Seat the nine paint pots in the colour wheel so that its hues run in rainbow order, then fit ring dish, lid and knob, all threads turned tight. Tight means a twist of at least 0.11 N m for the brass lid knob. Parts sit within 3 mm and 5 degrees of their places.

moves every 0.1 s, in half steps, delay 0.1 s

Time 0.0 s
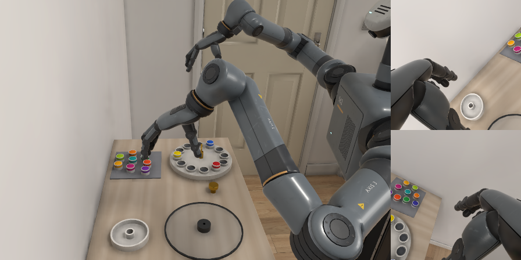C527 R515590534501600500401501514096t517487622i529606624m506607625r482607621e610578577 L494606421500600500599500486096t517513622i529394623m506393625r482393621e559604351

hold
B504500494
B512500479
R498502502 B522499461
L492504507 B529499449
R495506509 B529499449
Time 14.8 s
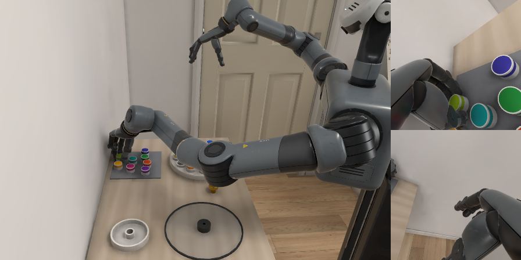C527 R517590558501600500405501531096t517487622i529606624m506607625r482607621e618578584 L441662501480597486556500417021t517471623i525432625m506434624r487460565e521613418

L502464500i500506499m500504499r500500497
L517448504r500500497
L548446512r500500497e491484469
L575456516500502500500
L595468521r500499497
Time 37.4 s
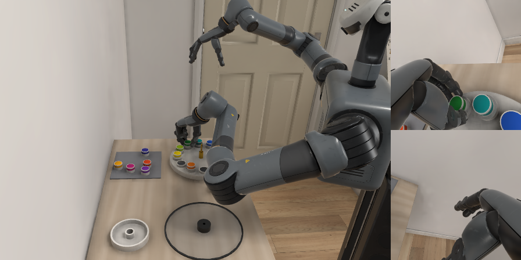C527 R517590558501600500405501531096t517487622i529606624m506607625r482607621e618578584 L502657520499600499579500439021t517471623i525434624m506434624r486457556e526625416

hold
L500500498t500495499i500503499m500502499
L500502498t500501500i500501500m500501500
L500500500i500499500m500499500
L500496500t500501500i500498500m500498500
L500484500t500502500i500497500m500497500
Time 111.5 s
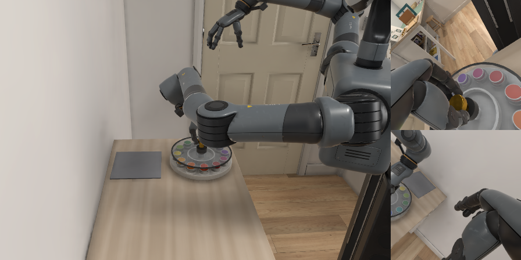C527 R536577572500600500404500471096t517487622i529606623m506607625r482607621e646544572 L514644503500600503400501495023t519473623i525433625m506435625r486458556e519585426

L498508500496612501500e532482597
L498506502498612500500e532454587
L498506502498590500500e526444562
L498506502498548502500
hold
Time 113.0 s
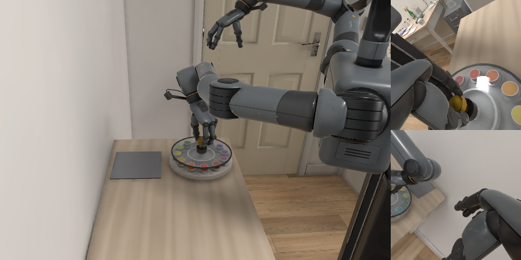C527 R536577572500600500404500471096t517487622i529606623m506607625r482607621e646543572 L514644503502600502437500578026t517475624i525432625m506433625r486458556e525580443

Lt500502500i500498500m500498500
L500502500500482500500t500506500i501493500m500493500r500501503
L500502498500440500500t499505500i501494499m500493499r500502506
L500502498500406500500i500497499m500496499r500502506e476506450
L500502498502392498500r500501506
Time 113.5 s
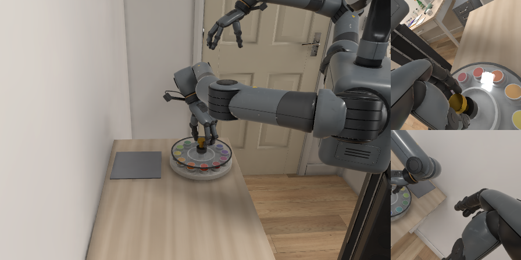C527 R536578572500600500404500471096t517487622i529606623m506607625r482607621e646543572 L514645503501600502423500563037t517480624i526425625m506426625r487459559e524581441

L497500497502390498500m500501500r500500505e469500409
L499498496502390500500
L500498500502390500500e480488388
L502498500504390499500
L500498500504392499500e495470399
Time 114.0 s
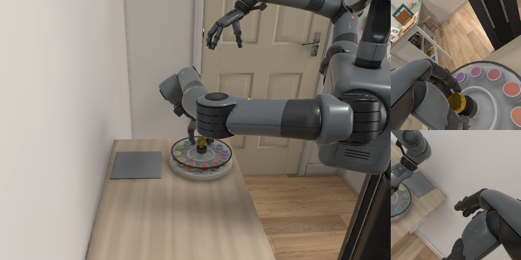C527 R536578572500600500404500471096t517487622i529606623m506607625r482607621e646544572 L514645503499600502405499468039t517481624i526425624m506426624r487460566e517581417

L502498500504400499500
L502498500502408500500e507444439
L502498500502422500500
L502498502504434499500
L504498501504442501500e508454488
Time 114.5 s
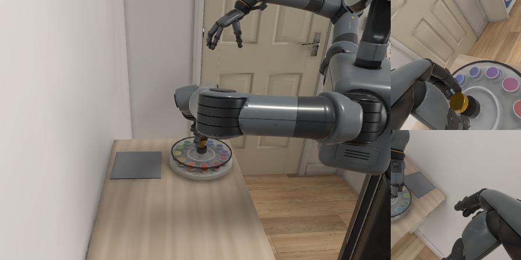C527 R536578572500600500404500471096t517487622i529606623m506607625r482607621e646544572 L513645503498600500467499406039t517481624i526425624m506426624r487460566e517569398

L506500499502444500500
R500500500 L506500499500438500500
L504502499502432500500e498542484
L500498502504428501500
L501498504502412500500
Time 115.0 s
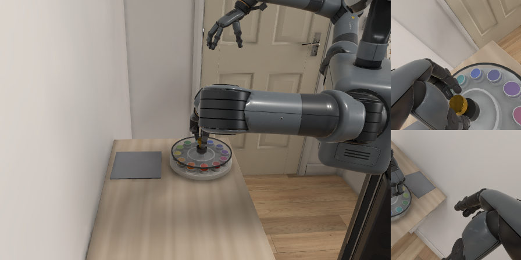C527 R536578572500600500404500471096t517487622i529606623m506607625r482607621e646544572 L514645503498600499525499403039t517481624i526425624m506426624r487460566e518568395

L501498504502398500500e492544545
L501500504502390500500e490530574
L501498504500388500500
L500500502500390500500e501530596
L500500502500398500500
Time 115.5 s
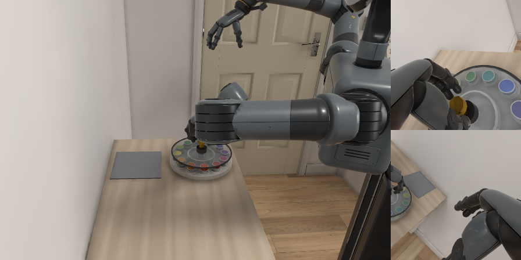C527 R536578572500600500404500471096t517487622i529606623m506607625r482607621e646544572 L514645503500600499593500462039t517481624i526425624m506426624r487460566e516578407

L502500500498436500500
hold
hold
hold
hold
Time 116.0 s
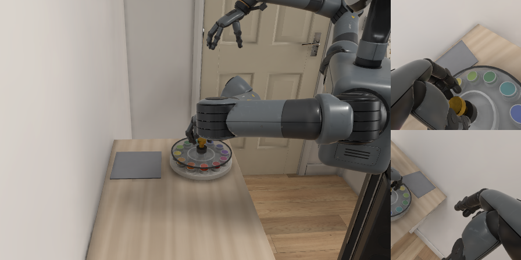C527 R536578572500600500404500471096t517487622i529606623m506607625r482607621e646544572 L514645503500600498599500511039t517481624i526425624m506426624r487460566e518583419

hold
Lt500494500i500505500m500505500
L502500500t500488500i499511500m500511500
Li499511500m500511500
Lt500495499i500501500m500501500
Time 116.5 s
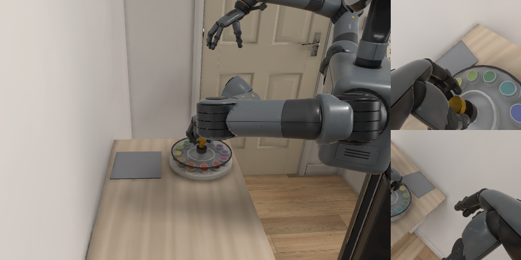C527 R536578572500600500404500471096t517487622i529606623m506607625r482607621e646544572 L514645503500600498599500510029t517476624i526430625m506431625r487460566e518583420

Lt501488496i500502498m500504497r500500498
Lt502479493i500506497m500508495r500500497
L498500500500524500500t502479493i499508498m500510496
L498500500500568500500t502478493i499510498m500512496r500500497e491470445
L496498499500598502500r500500497
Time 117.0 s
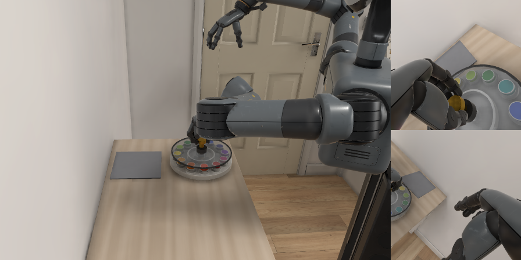C527 R536578572500600500404500471096t517487622i529606623m506607625r482607621e646544572 L514645503500600498600500503023t517472623i525434624m506432624r487460564e517583418

L495500497500610502500i499508498
L495500497498612502500r500500497
L495500497498612500500e508462428
L493502497500602500500
L494502499500586500500r500499498e507440484
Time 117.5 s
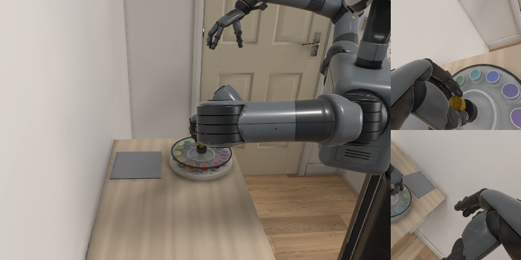C527 R536577572500600500404500471096t517487622i529606623m506607625r482607621e646543572 L515645503498600498550499413023t517473623i525435624m506433624r487460559e518572395

L492502500500576500500
L490502500500570500500
L488502501500560502500r500499499
L488502503500552502500e497504515
L488502503500552500500e489558498
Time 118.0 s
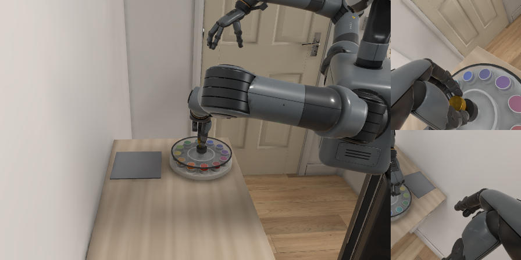C527 R537577572500600500404500471096t517487622i529606623m506607625r482607621e646544572 L515645502498600500492500400023t519473623i525435624m506433624r487458558e519558399

L488504503500560500500t498477493m500509497r500499499e487592499
L488504503498578500500e490596521
L490504502498594500500
L491506504500604498500
L493506506500610498500
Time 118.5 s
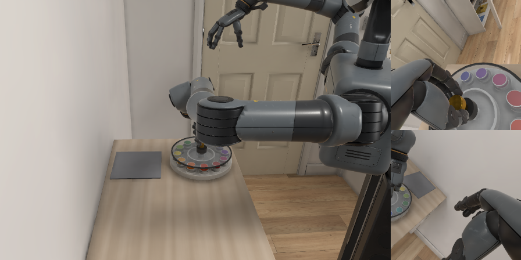C527 R536577572500600500404500471096t517487622i529606623m506607625r482607621e646544572 L515644502498600501425500434023t519472623i525433624m506432624r486457556e517580408

L495506505498610500500t498479493m500511496e511518612
L497506505498612500500
L499506506498612500500e528500613
L499506506498610500500
L501506506498612500500e535474590
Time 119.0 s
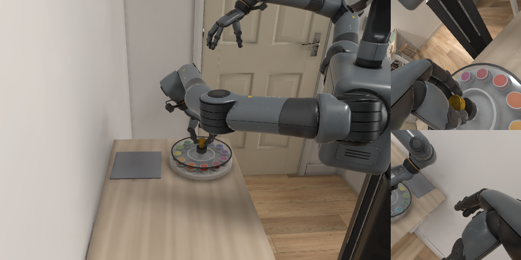C527 R536577572500600500404500471096t517487622i529606623m506607625r482607621e646544572 L513644502501600503402501521023t517472623i525433624m506432624r486457556e520582430

L503504505498602500500e531460571
L503504505498562502500
hold
L505504503500504500500
hold
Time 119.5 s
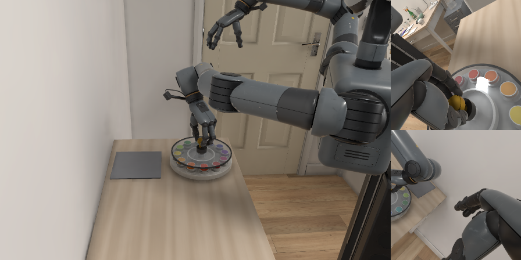C527 R536578572500600500404500471096t517487622i529606623m506607625r482607621e646544573 L513644503502600501437501578023t517472623i525434624m506432624r486457556e526577444

hold
hold
Le499520496
Lt499484495i500506498m500509497e498530492
Lt500495499i500502500m500503499
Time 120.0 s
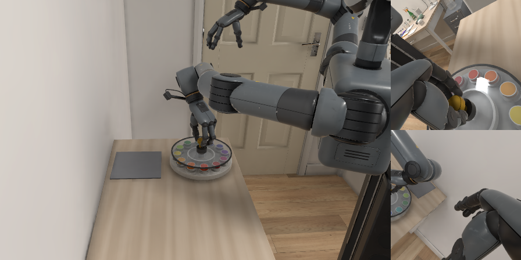C527 R536578572500600500404500471096t517487622i529606623m506607625r482607621e646544572 L513644503502600501437501578023t517472623i525434624m506432624r486457556e526578444

L505502503t500501500i500499500m500499500
L505504503t500501500i500499500m500499500
L505504503500492500500t500501500i500498500m500498500
L502504502502454500500t500502500i500498500m500498500
L500502498502414500500t500505500i500495500m500495500r500501502
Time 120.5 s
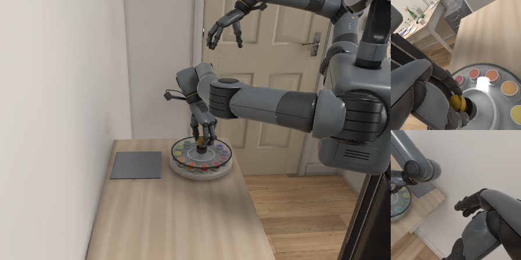C527 R536578572500600500404500471096t517487622i529606623m506607625r482607621e646544572 L514645503502600501432501574029t517475623i526431624m506430624r486457556e525581442

L497500497502394500500t500506500i500495500m500497500r500501505e470506431
L497500497502390500500t500504500r500501505
R500500498 L500498498502388500500i500499500r500501505e470498398
L500498498502388500500r500501505
L500498500502390500500r500501504e486484392
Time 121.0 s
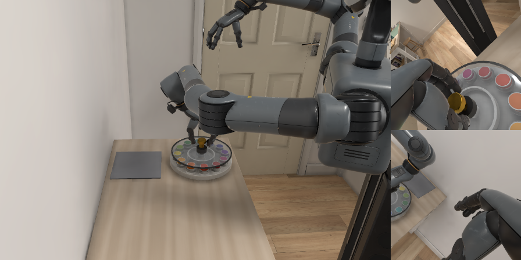C527 R536578572500600500404500471096t517487622i529606623m506607625r482607621e646544573 L514645503499600502401499483038t517480623i526425624m506426624r487459562e517582418

R502500500 L500498500504392499500r500501503
L500496500504398499500e498462412
L500498500504406499500
L500498502504418501500
L502498502502430502500e507446470
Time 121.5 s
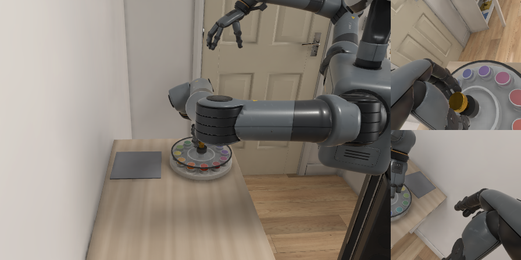C527 R536578572500600500404500471096t517487622i529606623m506607625r482607621e646544572 L513645503498600500457499410038t517480623i526426624m506426624r487460566e517572398

L504498501502438500500e507452484
R500500500 L504498499502442500500e506466488
L506500499502438500500
L502498502502432502500
L500500502502428502500
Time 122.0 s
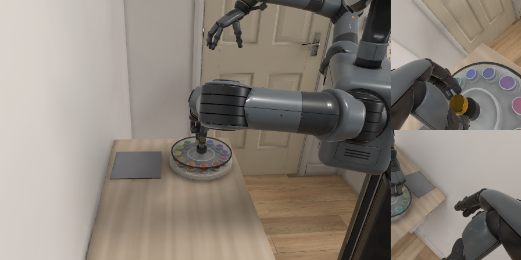C527 R536578572500600500404500471096t517487622i529606623m506607625r482607621e646544572 L514645503498600499516499401038t517480623i526426624m506426624r487460566e518569394

L500498502502416500500e494546512
L501498504502400500500
L501498504502392502500e492538565
L503500503502390502500e495530585
L500500502500390500500
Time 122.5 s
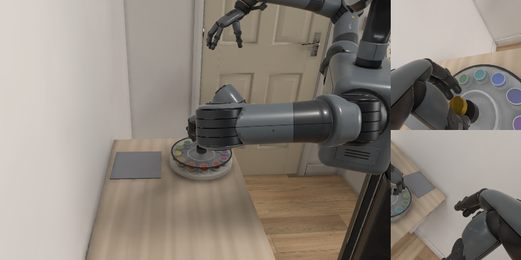C527 R536577572500600500404500471096t517487622i529606623m506607625r482607621e646543572 L514645503499600499586500449038t517480623i526426624m506426624r487460566e517580406

L500502500498392500500e507532595
L502500500498426500500
L502500500498470500500
L502500498
hold
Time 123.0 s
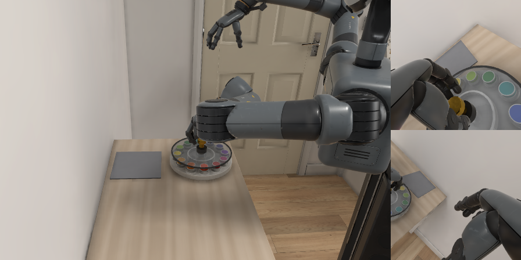C527 R536578573500600500404500471096t517487622i529606623m506607625r482607621e646544572 L514645503500600498599500511038t517480623i526426624m506426624r487460566e518585419

hold
hold
Lt500496500i500504500m500504500
Lt500490500i499509500m500510500
Lt500489500i499511500m500511500
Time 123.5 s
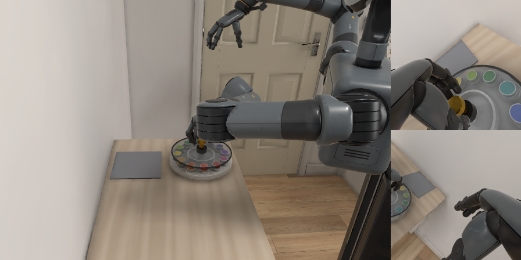C527 R536578572500600500404500471096t517487622i529606623m506607625r482607621e646544572 L514645503500600498599500511034t517479623i526428624m506428624r487460566e518585420

Lt500496500i500501500m500502500
Lt501489497i500502499m500504497r500500498
Lt502480494i500505498m500508496r500500497
L500500500500518500500t502480494i499507498m500509496
L498500500500560500500t501485496r500500497
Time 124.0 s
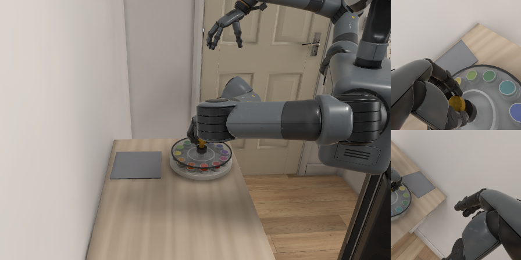C527 R536578572500600500404500471096t517487622i529606623m506607625r482607621e646544572 L514645503500600498599500510024t517473623i525433624m506432624r487460565e518585420

L496500499500594500500t501484496i499507499m500510497r500500497e491468418
L497500497500608502500t502481495i499507499m500511497
L495500497498610502500t502478493i499507498r500500497
L495502497498612500500t502476492i499508497m500511496e507462424
L493502497500606500500r500499497
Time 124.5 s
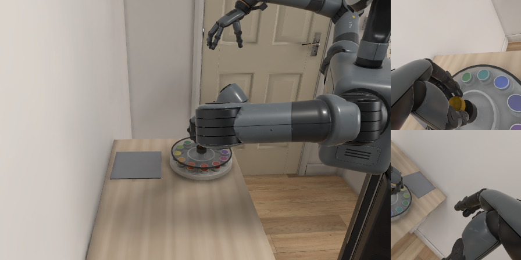C527 R536577572500600500404500471096t517487622i529606623m506607625r482607621e646544572 L515645503498600498569500428023t518474624i525435624m506433624r487460560e517576397

L493502497500590500500e507444476
L492502500500578500500
L490502500500572500500t500477493r500499499
L488502501500562500500
L488502503500554500500e498494517
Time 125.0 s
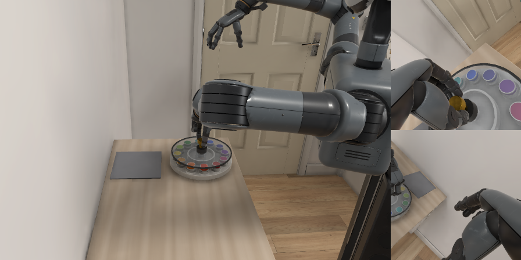C527 R536577572500600500404500471096t517487622i529606623m506607625r482607621e646544572 L515645502498600500503500400023t519473623i525435624m506433624r487459557e518563397

L488502503500554500500e491550504
L488504503500562500500e489586505
Re500506502 L488504503498578500500e491596525
L488504503498594498500t498477492r500499499
L491506504500602498500
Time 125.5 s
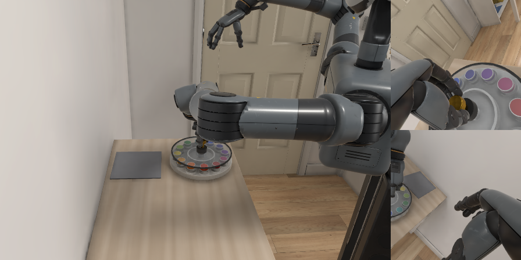C527 R536577572500600500404500471096t517487622i529606623m506607625r482607621e646544573 L515645502498600501446499416023t519473623i525434624m506433624r487458557e517575400

L493506506500608498500t497479493
L493506506498610500500e512516614
L495506507498610500500e520502616
L497506507498610500500
L499506506498612500500e533498599
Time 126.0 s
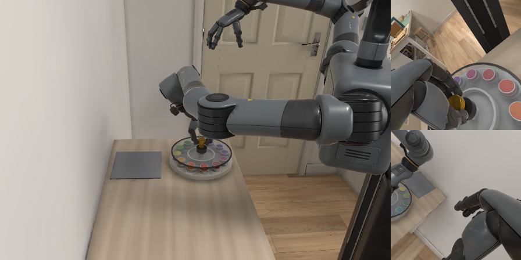C527 R536577572500600500404500471096t517487622i529606623m506607625r482607621e646544573 L514644502500600503400500501023t518472623i525433624m506432624r486457556e519583425

L502506508498612500500e535470590
L504504507498600500500e531458571
L503504505498560502500e517474537
Re500500500 L505504505498522502500
hold
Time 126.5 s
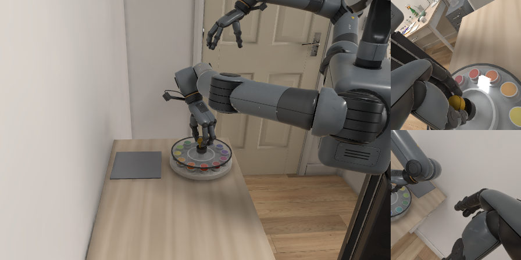C527 R536578572500600500404500471096t517487622i529606623m506607625r482607621e645545573 L513645503502600501436500577023t517472623i525434624m506432624r486457556e526577444

L505504503
Le499510496
Le499520494
Re500500500 Le497528495
Lt499484496i500507499m500510497e499530494
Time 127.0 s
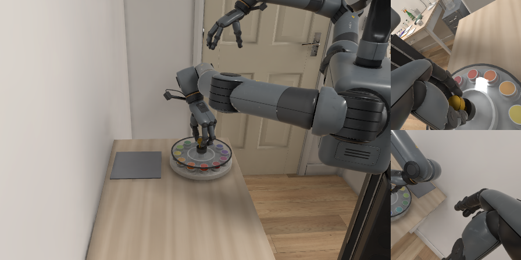C527 R536578572500600500404500471096t517487622i529606623m506607625r482607621e646543572 L513645503502600501438500578023t517472623i525434624m506431624r486457556e526577444

Lt500495499i500502500m500504499
Lt500501500i500499500m500499500
Li500499500
L505504503500492498500t500501500i500498500m500498500
L502504502500454500500t500502500i500498500m500498500
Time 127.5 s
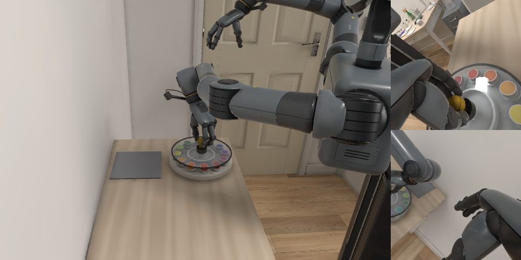C527 R536578572500600500404500471096t517487622i529606623m506607625r482607621e646544573 L513645503502600501438500578027t517474624i525432624m506430625r486457556e526581443

L502504500502412500500t500506500i500495500m500495500r500501502
L500502498502392500500t500506500i501495500m500497500r500501505e470504431
L497500497502390500500r500501505
L497498497502388500500i500499500r500501505e470496396
L500498498502388500500r500501505
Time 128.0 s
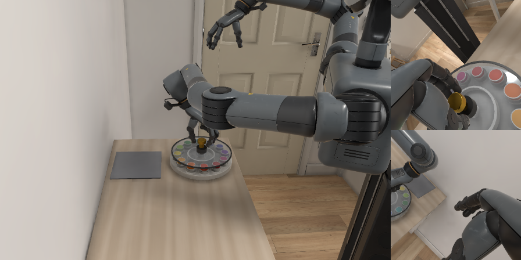C527 R536578572500600500404500471096t517487622i529606623m506607625r482607621e646544573 L514645503500600502401499515038t517480624i526426624m506426625r487458560e520583430

L500498500502390500500r500501505e485486391
L500498500504392499500
L502498500504398499500e499466408
L502498500504404499500
L502498500504416501500
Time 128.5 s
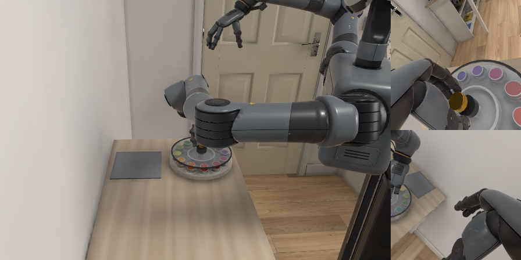C527 R536578572500600500404500471096t517487622i529606623m506607625r482607621e646544573 L514645503498600500435499424038t517481624i526426624m506426625r487459566e517578403

L502498502502430502500e507450468
L502498502502438500500e506454482
L504500499502440500500
L506500499502436500500e502508483
L504500499502430500500
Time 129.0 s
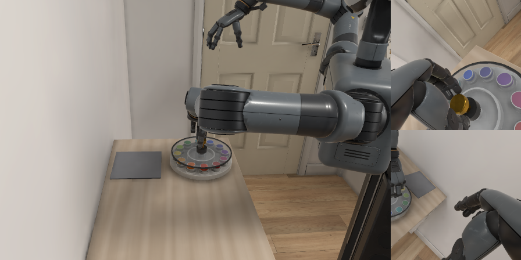C527 R536578572500600500404500471096t517487622i529606623m506607625r482607621e646544573 L514645503498600499498499400038t517481624i526426624m506426625r487459566e518567396

L502500502502424502500
Re500498500 L501500504502410502500e496550517
L499498504502396500500
L501498504502390500500e493534567
L500500502502388502500
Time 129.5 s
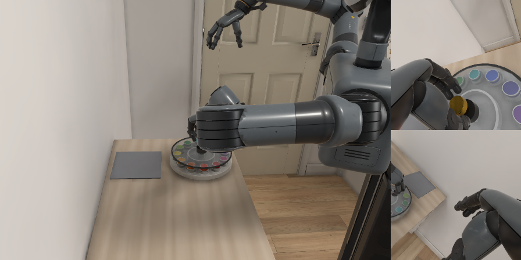C527 R536578572500600500404500471096t517487622i529606623m506607625r482607621e646544573 L514645503499600498569499428038t517481624i526426624m506426625r487459566e517578398

L500500502500390502500e502530598
L502500500498398500500
L502498500498436500500
L502500500498476498500
hold
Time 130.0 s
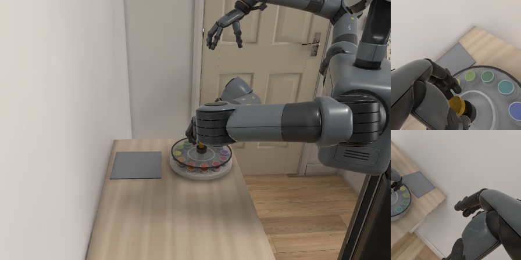C527 R536578572500600500404500471096t517487622i529606623m506607625r482607621e646545573 L514645503500600499600500509038t517481624i526426624m506426625r487459566e518586419

hold
hold
hold
Lt500494500i500505500m500506500
Lt500489500i499511500m500511500
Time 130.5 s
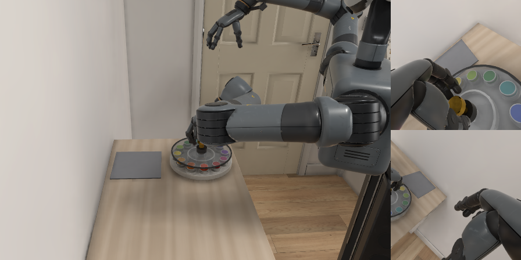C527 R536578572500600500404500471096t517487622i529606623m506607625r482607621e646545573 L514645503500600498599500511038t517481624i526426624m506426625r487459566e518586419

Lt500491500i499509500m500508500
Lt500495499i500502500m500502499
Lt501487496i500502499m500505497r500500497
Lt501485495i500504498m500507496
L500500500500526502500t501486496m500507497r500500497
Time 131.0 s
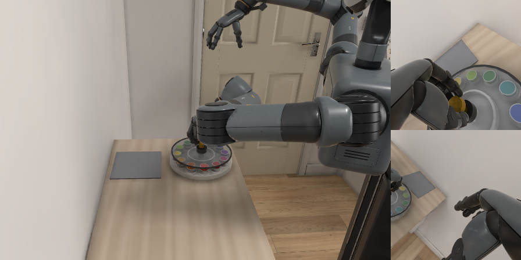C527 R536578572500600500404500471096t517487622i529606623m506607625r482607621e646545573 L514645503500600498599500511025t517474623i525433625m506432625r487459566e518586419

L498500500500570502500t501485496i499507498m500510497r500500497e491472445
L498500498500600500500t502483496r500500497
L497500497498608500500t502480495i499507499m500511497r500500497
L495500497498610500500t502477493i499507498m500511496r500500497e503468415
Re500498498 L495502497500610500500t502476493i499508498
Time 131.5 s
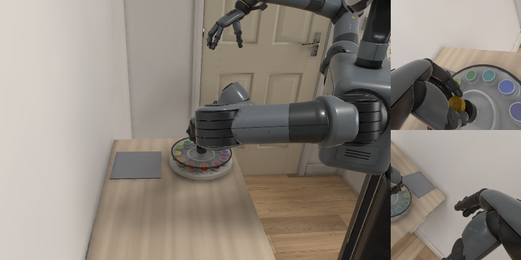C527 R536578572500600500404500471096t517487622i529606623m506607625r482607621e646544573 L515645503499600498586500449023t517474623i525435624m506433624r487459561e517581404

L493502497500602500500r500499498
L493502497500588500500r500499498e505440487
Re500500500 L492504500500578500500
L490504500500570500500
L488502501500562500500t500477493r500499499
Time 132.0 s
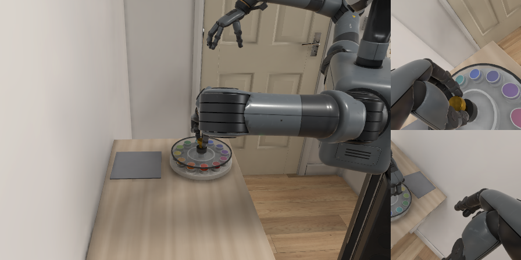C527 R536578572500600500404500471096t517487622i529606623m506607625r482607621e646544572 L515645503498600499507500400023t518474623i525435624m506434624r487458557e518563397

L488504503500556500500e496508517
L488504503500556500500e490564502
L488504503498570500500e489596513
L488506503498588500500e492590539
L488506503500600498500e496564564
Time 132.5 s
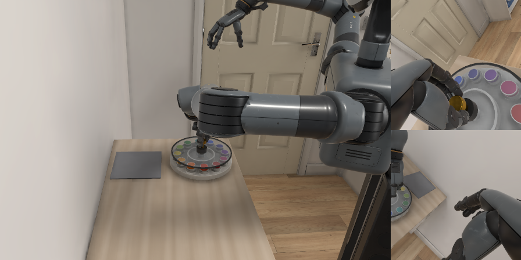C527 R537577571500600500404500471096t517487622i529606623m506607625r482607621e646543572 L515645502498600500455499411023t519473623i525434624m506434624r486457556e517572399

L491506504500606498500e500540590
L493508506498610498500e508526607
L495508505498610500500e515514618
L497506505498612500500e523498618
L497506507498610500500
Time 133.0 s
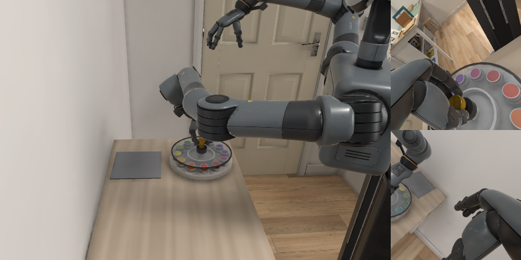C527 R536577572500600500404500471096t517487622i529606623m506607625r482607621e646544572 L514645502500600503401500489023t519472623i525433624m506433624r486457556e518582422

L499506506498612500500t501478493i499510497m500512496e534494595
L501506506498612500500e535472580
Re500502502 L501506506498586500500e527470557
L503504505498542500500
L503504503
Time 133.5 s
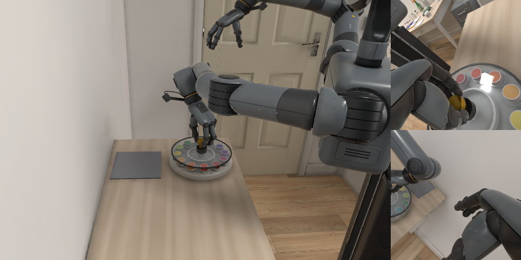C527 R536578572500600500404500471096t517487622i529606623m506607625r482607621e646543572 L513645503502600502434500575023t518472623i525433624m506432624r486457556e525577444

L503506503500502500500
hold
hold
Le500518498
Le499530494
